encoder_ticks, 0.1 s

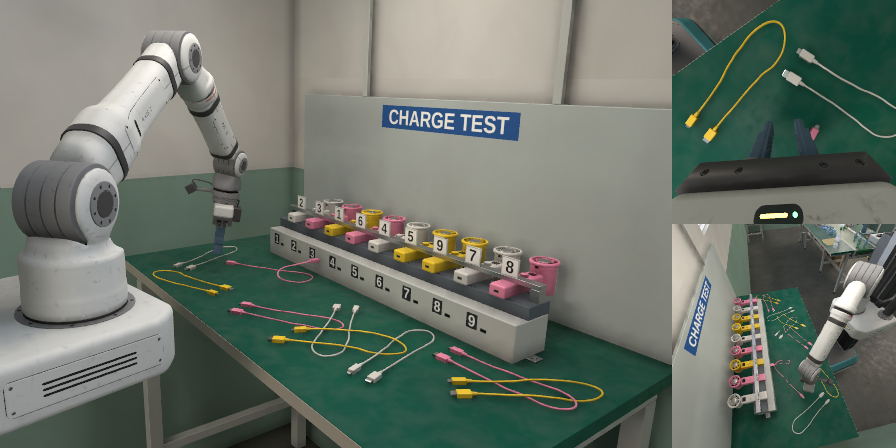R joints -31 52 83 12 49 -121, 565 350 64, -13 10 -99, 59 81 1, 30. Torso joints 533. Base. Camera -268 -822 472, 72 66 -23, 68 -73 2
1690,2639,2996,2183,2600,675,30,533,0,0,2048

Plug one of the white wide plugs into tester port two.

1658,2650,2973,2163,2632,542,30,533,0,0,2048
